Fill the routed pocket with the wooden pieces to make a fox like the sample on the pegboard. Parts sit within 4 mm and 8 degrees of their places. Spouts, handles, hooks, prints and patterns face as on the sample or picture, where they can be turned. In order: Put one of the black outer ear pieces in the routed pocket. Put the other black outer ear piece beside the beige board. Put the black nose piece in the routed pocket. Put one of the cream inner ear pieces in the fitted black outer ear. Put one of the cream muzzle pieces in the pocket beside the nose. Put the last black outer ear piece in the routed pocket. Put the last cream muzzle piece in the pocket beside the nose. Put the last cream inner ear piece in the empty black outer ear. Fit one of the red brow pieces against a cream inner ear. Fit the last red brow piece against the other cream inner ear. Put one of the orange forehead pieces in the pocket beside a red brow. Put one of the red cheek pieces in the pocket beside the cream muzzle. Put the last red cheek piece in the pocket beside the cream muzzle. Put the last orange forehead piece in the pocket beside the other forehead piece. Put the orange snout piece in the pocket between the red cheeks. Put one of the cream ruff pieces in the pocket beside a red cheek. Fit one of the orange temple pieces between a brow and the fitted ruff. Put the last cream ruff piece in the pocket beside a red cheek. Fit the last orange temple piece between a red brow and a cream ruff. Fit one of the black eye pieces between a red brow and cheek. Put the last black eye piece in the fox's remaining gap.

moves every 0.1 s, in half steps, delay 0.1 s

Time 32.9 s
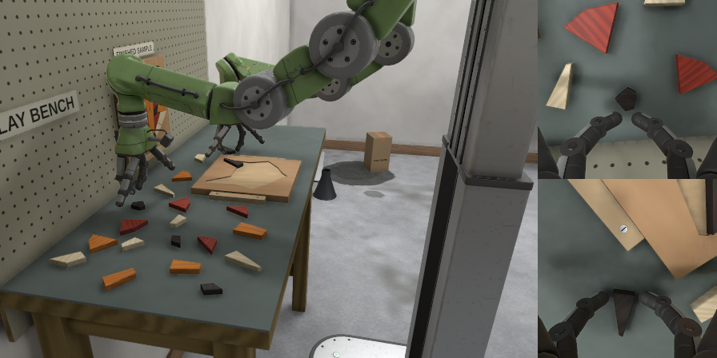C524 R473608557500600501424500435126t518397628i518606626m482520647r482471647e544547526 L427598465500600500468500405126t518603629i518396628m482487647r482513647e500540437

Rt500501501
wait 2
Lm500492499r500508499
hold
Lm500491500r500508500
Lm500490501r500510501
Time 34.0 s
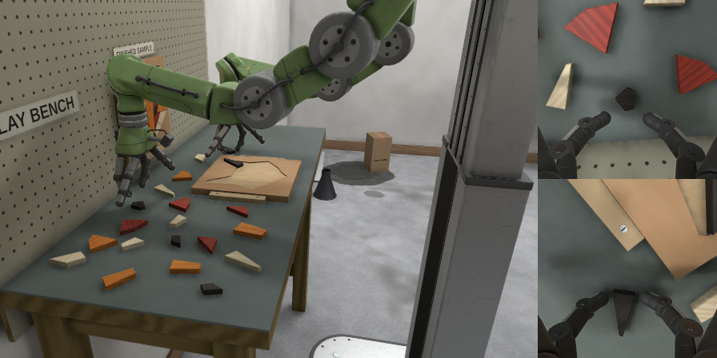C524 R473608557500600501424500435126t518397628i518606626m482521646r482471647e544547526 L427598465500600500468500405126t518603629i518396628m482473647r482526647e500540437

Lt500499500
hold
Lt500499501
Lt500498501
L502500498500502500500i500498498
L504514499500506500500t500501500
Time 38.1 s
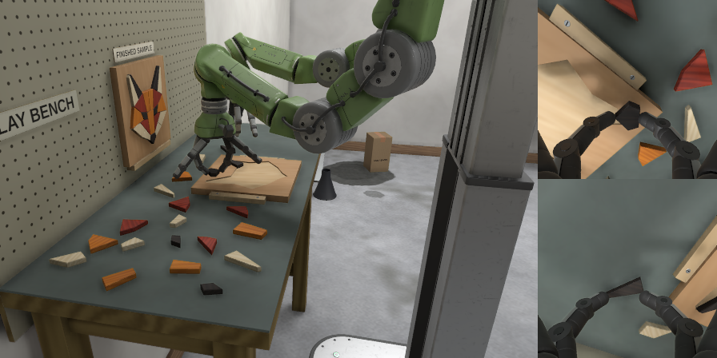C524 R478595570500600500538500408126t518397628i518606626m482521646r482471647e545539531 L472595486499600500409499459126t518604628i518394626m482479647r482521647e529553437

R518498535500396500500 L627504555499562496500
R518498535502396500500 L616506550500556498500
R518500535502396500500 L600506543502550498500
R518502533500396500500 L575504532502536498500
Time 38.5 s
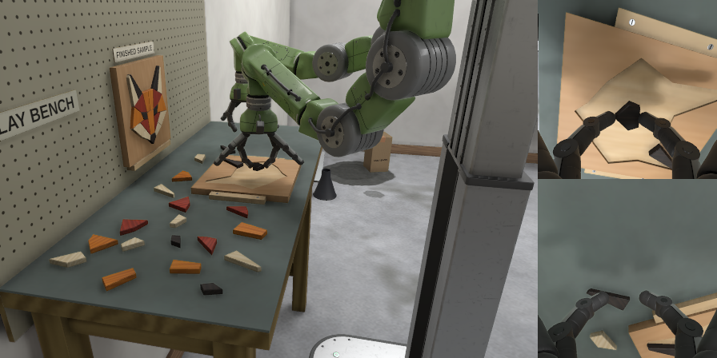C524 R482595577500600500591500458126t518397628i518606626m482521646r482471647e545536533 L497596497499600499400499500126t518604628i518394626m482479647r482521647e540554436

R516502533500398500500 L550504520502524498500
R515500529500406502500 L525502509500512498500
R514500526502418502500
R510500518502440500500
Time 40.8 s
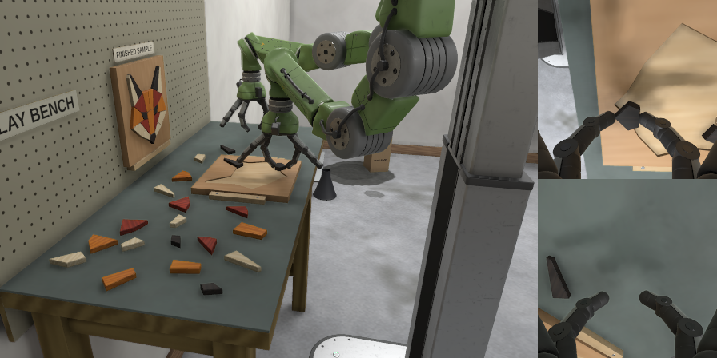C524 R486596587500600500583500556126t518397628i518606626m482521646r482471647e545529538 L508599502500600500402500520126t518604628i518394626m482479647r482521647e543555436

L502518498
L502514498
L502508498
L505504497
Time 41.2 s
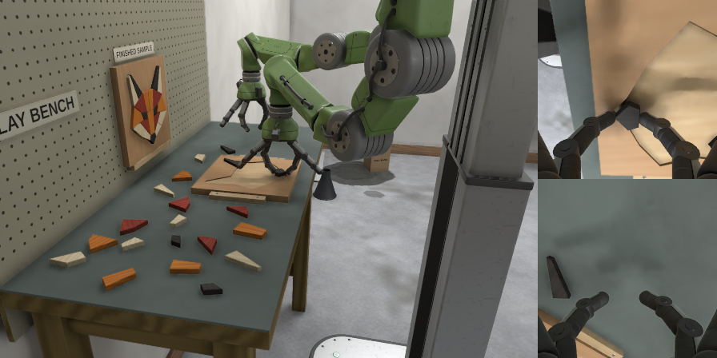C524 R486596587500600500583500556126t518397628i518606626m482521646r482471647e545529538 L508603502500600500402500520126t518604628i518394626m482479647r482521647e543557435

hold
L505500497
hold
L503498497
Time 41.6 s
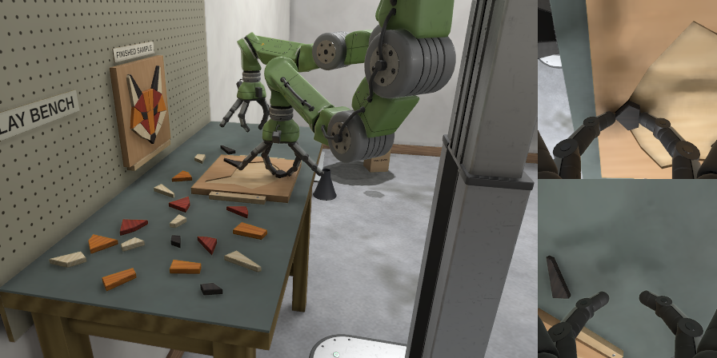C524 R486596587500600500583500556126t518397628i518606626m482521646r482471647e545529538 L508604502500600500402500520126t518604628i518394626m482479647r482521647e544557435

hold
hold
Lm500496500r500504500
hold
Lm500497499r500503499
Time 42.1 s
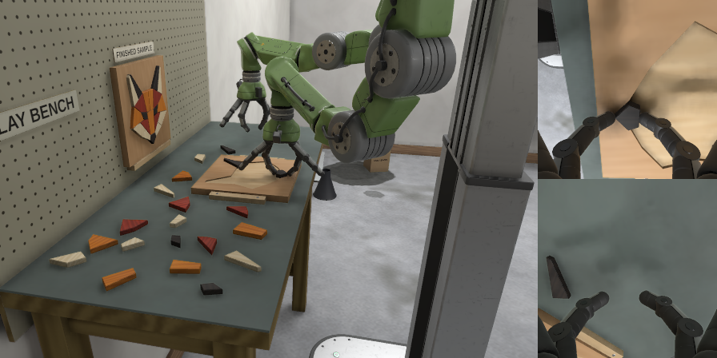C524 R486596587500600500583500556126t518397628i518606626m482521646r482471647e545529538 L509604502500600500402500520126t518604628i518394626m482478647r482522647e544557435

Lm500496500r500504500
hold
Lm500498500r500502500
hold
hold
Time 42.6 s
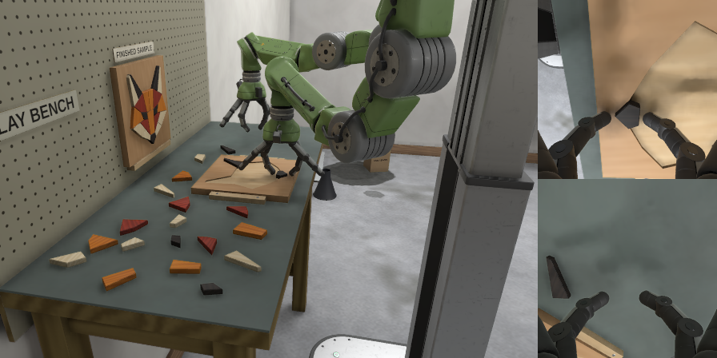C524 R486596587500600500583500556126t518397628i518606626m482521646r482471647e545529538 L509604502500600500402500520126t518604628i518394626m482474647r482526647e544557435

hold
L502492498t500497502i500502502
L502484498
L500476492500498500500
L497472476500492500500t500499501
L489472441500480500500
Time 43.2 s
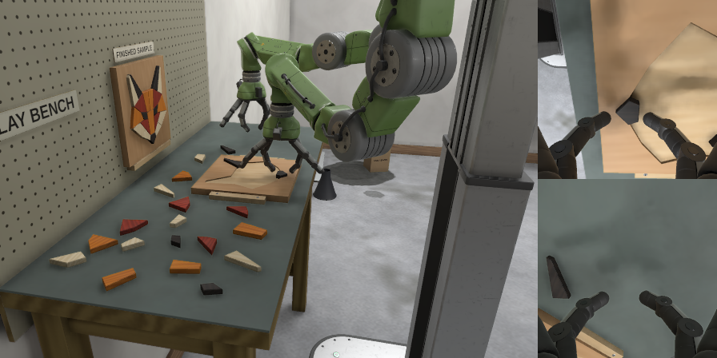C524 R486596587500600500583500556126t518397628i518606626m482521646r482471647e545529538 L509601501500600500402500520126t518601630i518396628m482474647r482526647e544556435

L481476406500468500500
L477484380500460500500
L474490366498456500500
L472496365498456500500
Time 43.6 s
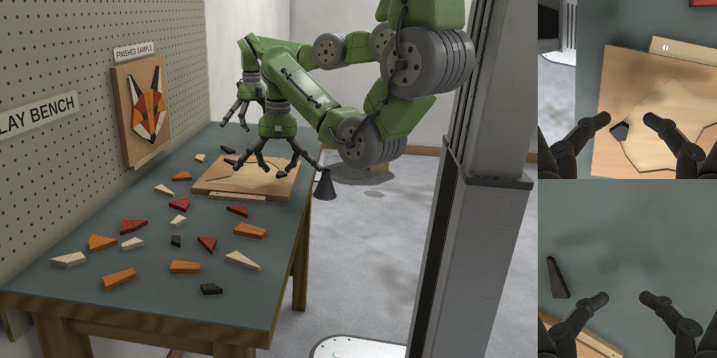C524 R486596587500600500583500556126t518397628i518606626m482521646r482471647e545529538 L505596485500600501400500500126t518601630i518396628m482474647r482526647e548557424

L473498371498456500500t500500499
L470502376498456500500
L465502379498456500500
L458504378498458500500t500498501
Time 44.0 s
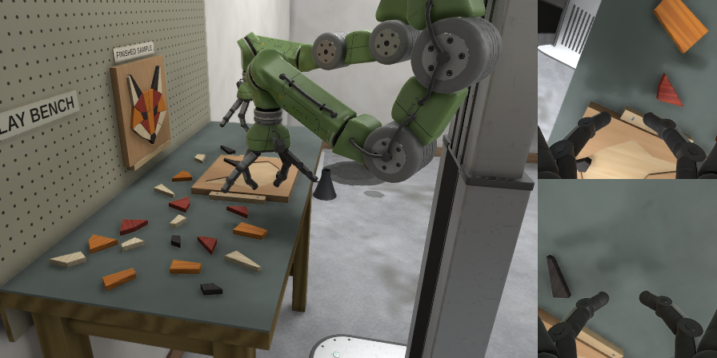C524 R486596587500600500583500556126t518397628i518606626m482521646r482471647e545529538 L499595459500600501405500469126t518600630i518396628m482474647r482526647e557557413

L452506378496458501500
L457508372496458501500
L465508371498458500500
L481508379498460500500
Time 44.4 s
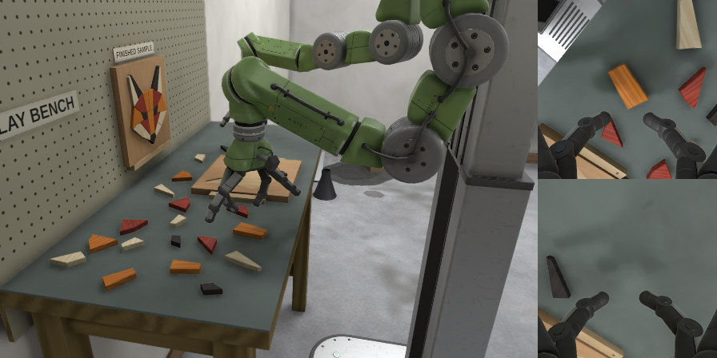C524 R486596587500600500583500556126t518397628i518606626m482521646r482471647e545529538 L490596434500600501418501443126t518598631i518396628m482474647r482526647e561556414

L492508393496466501500
L505508421496476501500
L513506448498484500500
L511504475498490500500
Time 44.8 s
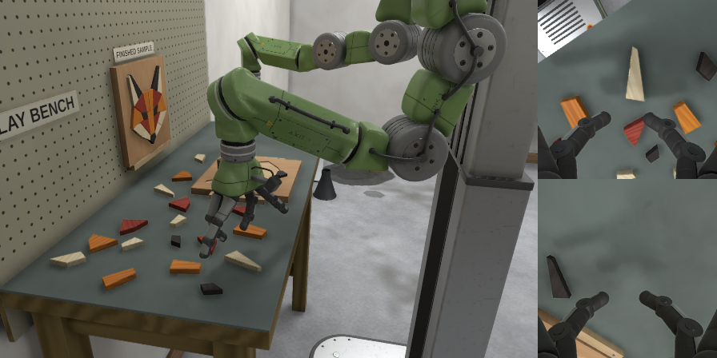C524 R486596587500600500583500556126t518397628i518606626m482521646r482471647e545529538 L487598413500600501434501425126t518598631i518396628m482474647r482526647e562557417

hold
hold
hold
L502498498
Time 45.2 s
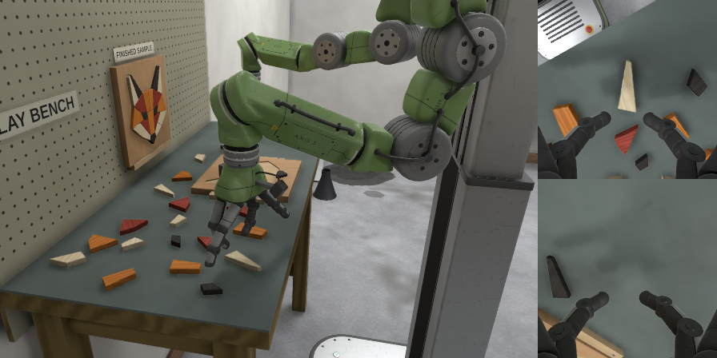C524 R486596587500600500583500556126t518397628i518606626m482521646r482471647e545529538 L489598410500600500437500422126t518598631i518396628m482474647r482526647e563557417

L502500498t500497503i500498498
L502514498
L502530500i500498498
L502538500500502500500
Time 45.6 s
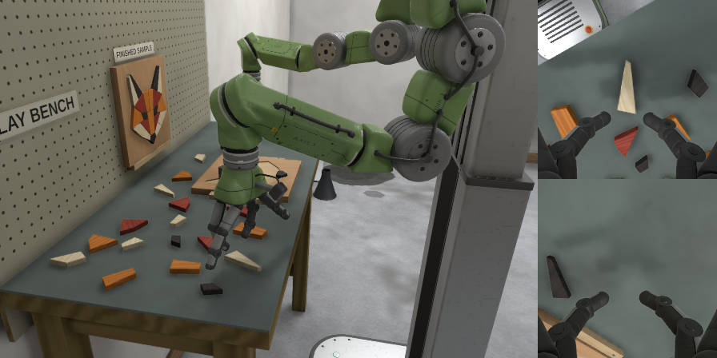C524 R486596587500600500583500556126t518397628i518606626m482521646r482471647e545529538 L489600410500600500437500422126t518596633i518395627m482474647r482526647e563557417

L500538500i500499499
L500528500
L502516498
L502506498
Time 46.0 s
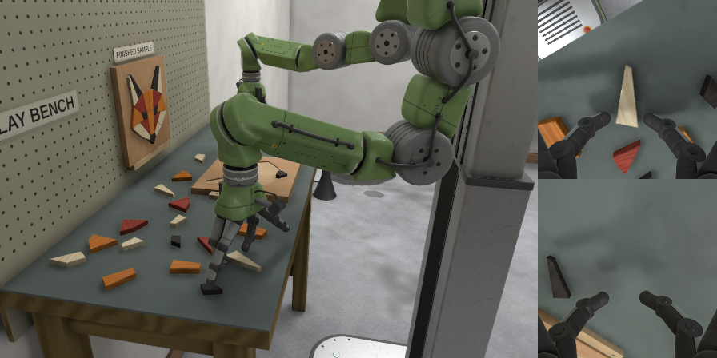C524 R486596587500600500583500556126t518397628i518606626m482521646r482471647e545529538 L488607410500600500436500423126t518596634i518394626m482474647r482526647e564559417

hold
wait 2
Lm500503501r500496501
hold
Lm500504500r500496500
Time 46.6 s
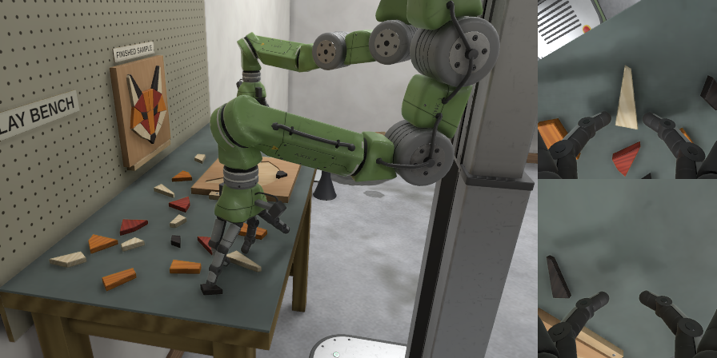C524 R486596587500600500583500556126t518397628i518606626m482521646r482471647e545529538 L488608410500600500436500423126t518596634i518394626m482475647r482525647e564559417

Lm500505500r500495500
Lm500505500r500494499
Lm500505499
L502500500m500504499r500496499
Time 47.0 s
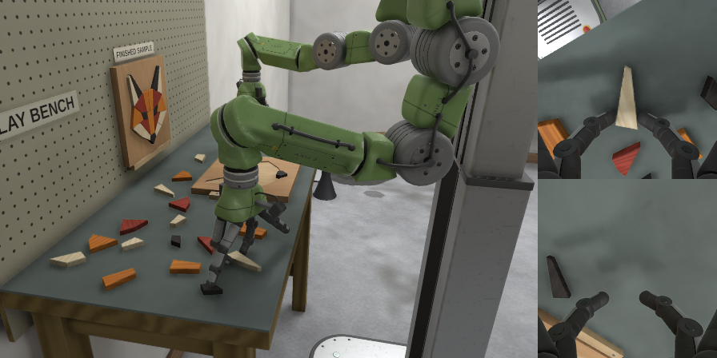C524 R486596587500600500583500556126t518397628i518606626m482521646r482471647e545529538 L489608410500600500436500423126t518595634i518394626m482480647r482519647e564559417

Lm500505499r500496499
Lm500505499r500494499
Lm500505499
Lm500506499r500493498
Lm500507498
L502498498
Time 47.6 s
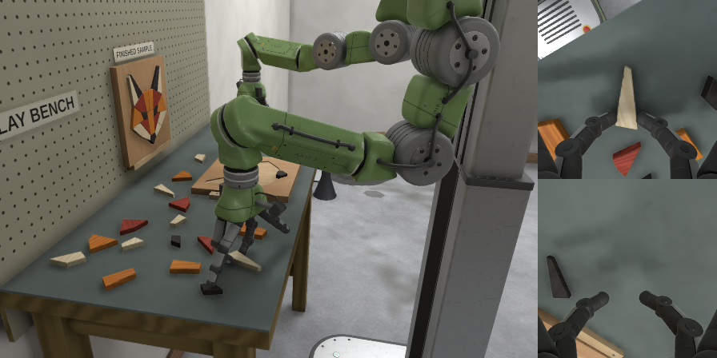C524 R486596587500600500583500556126t518397628i518606626m482521646r482471647e545529538 L489608410500600500436500423126t518595634i518394626m482481647r482518647e564559417

L502488498
L500476500
L495462507500504500500
L492454520500516500500
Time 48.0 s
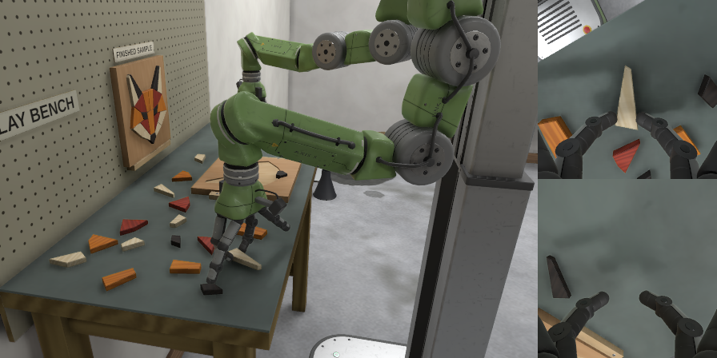C524 R486596587500600500583500556126t518397628i518606626m482521646r482471647e545529538 L489606410500600500437500423126t518595634i518394626m482482647r482518647e564558417

L495458561500544500500
L501466604500572500500
L502478635500594500500
L498486648502606500500
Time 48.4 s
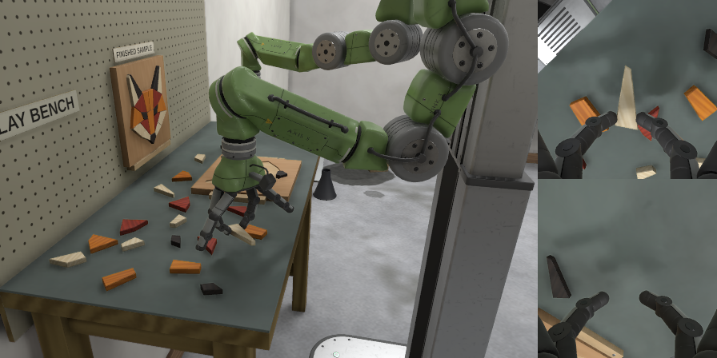C524 R486596587500600500583500556126t518397628i518606626m482521646r482471647e545529538 L487597422500600499417499444126t518595634i518394626m482482647r482518647e561556415

L495494651502606500500
L494496647502602500500
L493498643502602500500
L493498641502602500500
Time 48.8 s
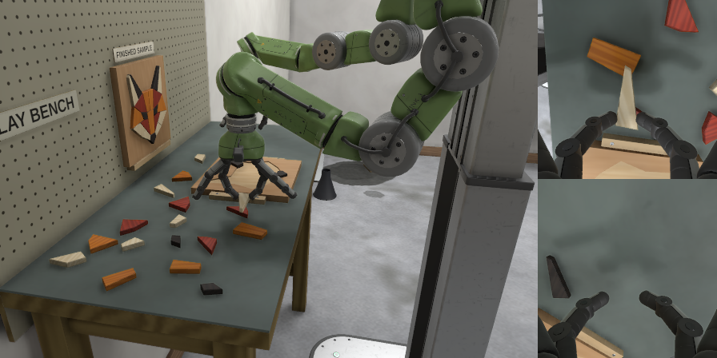C524 R486596587500600500583500556126t518397628i518606626m482521646r482471647e545529538 L486596452500600499401500513126t518595634i518394626m482482647r482518647e552554417

L495498641504600499500
L495498643504600499500
L493500643504600499500
L493500643502600502500
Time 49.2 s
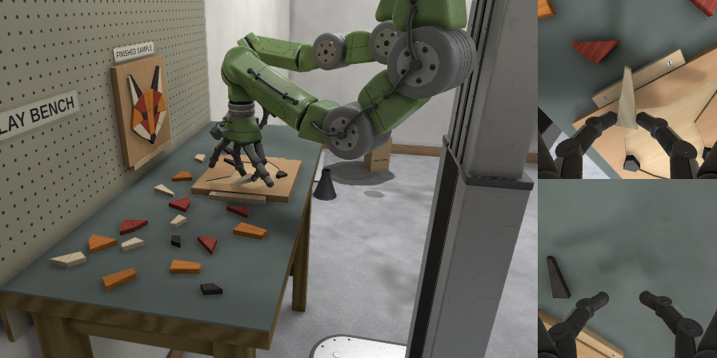C524 R486596587500600500583500556126t518397628i518606626m482521646r482471647e545529538 L485596481500600499434501575126t518595634i518394626m482482647r482518647e539551430

L493502641504600501500
L494502639504600499500
L494502626504592499500
L494500610504580501500
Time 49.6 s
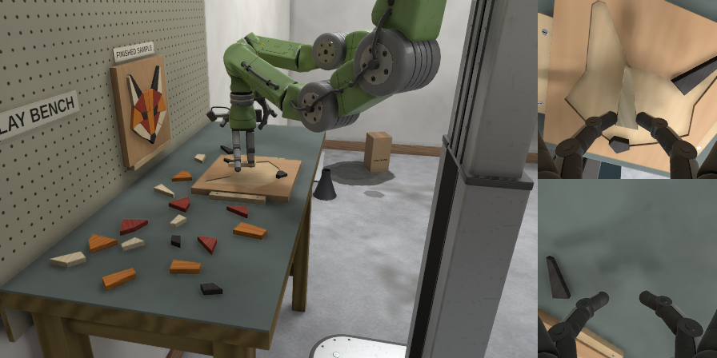C524 R486596587500600500583500556126t518397628i518606626m482521646r482471647e546529538 L484597510501600498499502600126t518595634i518394626m482482647r482518647e529544449

L496500581504558501500
L498500554504538501500
L499500525504520501500
hold
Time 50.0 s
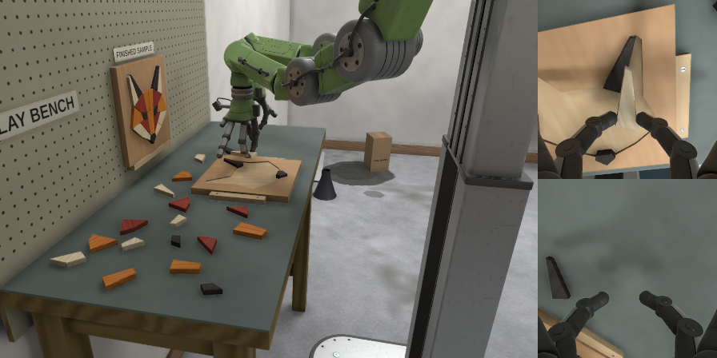C524 R486596588500600500583500556126t518397628i518606626m482521646r482471647e546529538 L483597528501600499541501591126t518595634i518394626m482482647r482518647e524536463

hold
hold
hold
hold
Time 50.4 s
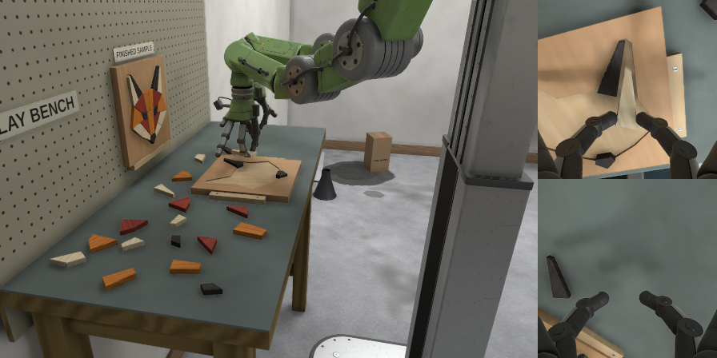C524 R486596587500600500583500556126t518397628i518606626m482521646r482471647e546529538 L483597529500600500544500590126t518595634i518394626m482482647r482518647e524536464

L500508498
L500518498500500502500
L502522498
L502520498
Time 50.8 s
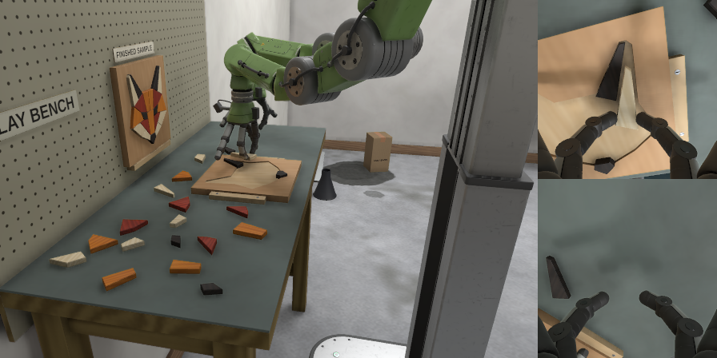C524 R486596587500600500583500556126t518397628i518606626m482521646r482471647e546529538 L482600530500600500544500590126t518595634i518394626m482482647r482518647e524536464

L502518498
L502514498
L502506498
L501502496
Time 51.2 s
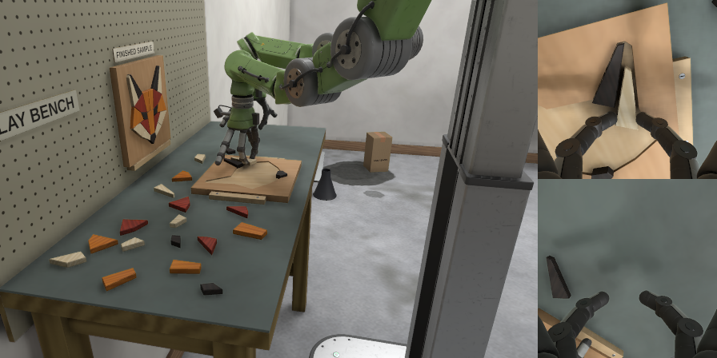C524 R486596587500600500583500556126t518397628i518606626m482521646r482471647e546529538 L482603530499600500544500590126t518595634i518394626m482482647r482518647e524537464

hold
hold
hold
Lm500495501r500505501
hold
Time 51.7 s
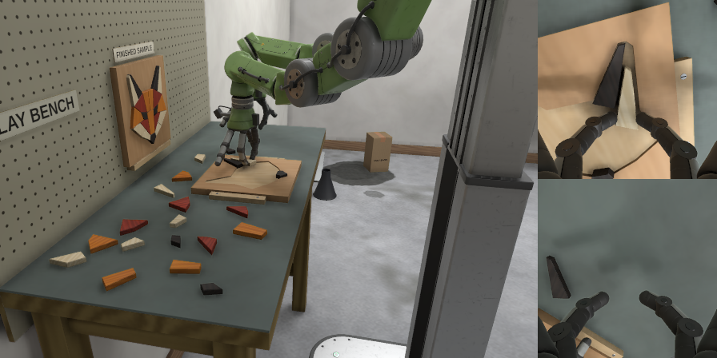C524 R486596587500600500583500556126t518397628i518606626m482521646r482471647e546529538 L482603529499600500544500590126t518595634i518394626m482482647r482518647e524537464

Lm500495501r500505501
Lt500500501m500496500r500504500
Lm500496500r500504500
Lt500501500
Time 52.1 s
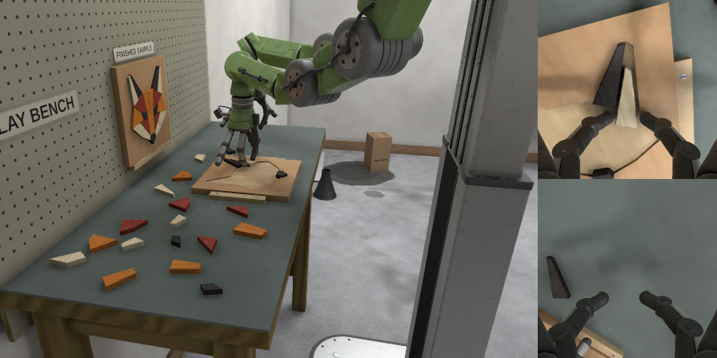C524 R486596587500600500583500556126t518397628i518606626m482521646r482471647e546529538 L482603529499600500544500590126t518596634i518394626m482476648r482523648e524537464

Lt500504497m500496499r500504499
Lt500505496
Lm500496499r500504499
Lt500503498m500495500r500505500
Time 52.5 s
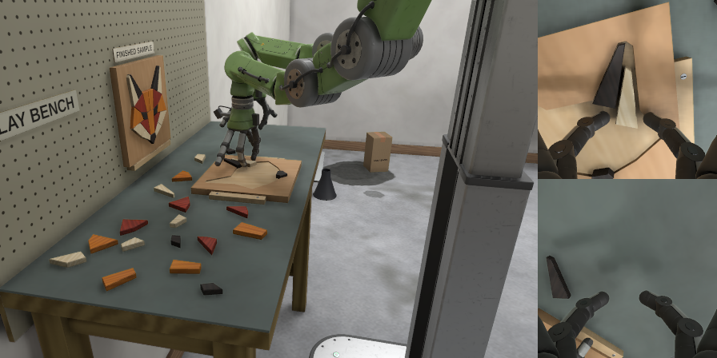C524 R486596587500600500583500556126t518397628i518606626m482521646r482471647e546529538 L482603529499600500544500590126t518600632i518394626m482472647r482527647e524537464

Lt500502498m500495500r500505500
Lt500503498m500495500r500505500
Rt500502501i500498502 Lt500500499i500502501m500490499r500511499
L502492498t500499500
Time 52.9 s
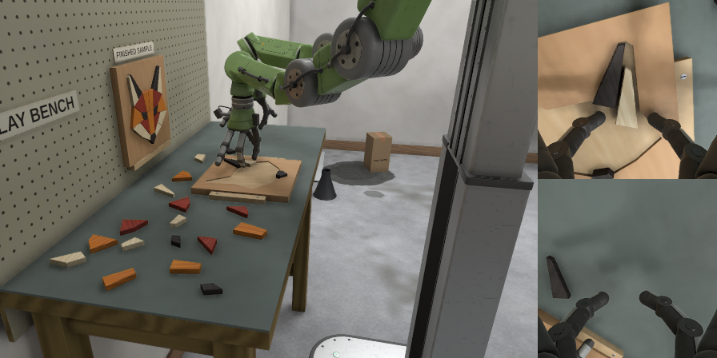C524 R486596587500600500583500556126t518397628i518606626m482521646r482471647e546529538 L482603529499600500544500590126t518603629i518394626m482467647r482532647e524537464

R499498496 L502484498t500499501i500502502
R489500486t500501501i500498501 L498476490500496500500t500499501m500497500r500503500
R472502474 L493470477500488500500
R450504458 L478470439500468500500t500500499
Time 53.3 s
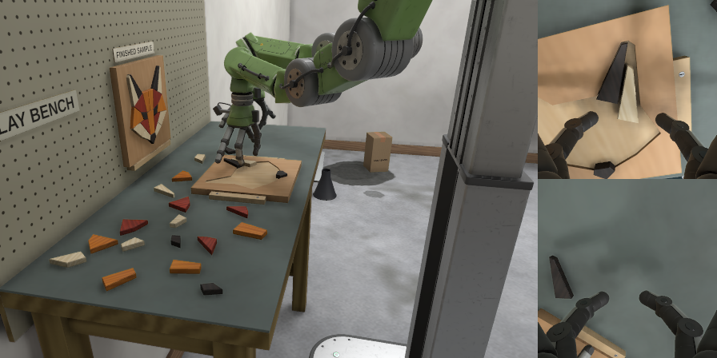C524 R485596586500600500583500556126t518399630i518603628m482521646r482471647e545529537 L482600529499600500543500590126t518601630i518396628m482459646r482541646e524537463

R432504444t500500499 L463476398500448500500t500500499
R426504435 L451484365500432500500t500499500
R429504438t500500499i500501500 L444490353500426500500t500498501
R446504453t500502501 L446496352498424498500
